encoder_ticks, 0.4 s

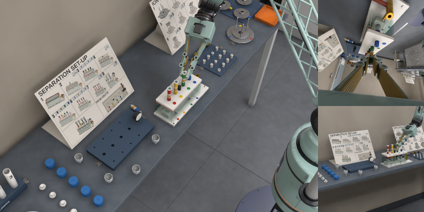R joints 22 49 104 45 76 -158, 672 -6 176, -22 83 -52, -97 -25 0, 15. Torso joints 160. Camera 30 1064 1492, 37 -50 -78, -80 -60 1
2295,2604,3236,2560,2915,251,15,160

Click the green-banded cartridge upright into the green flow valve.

2294,2614,3236,2560,2904,246,0,160
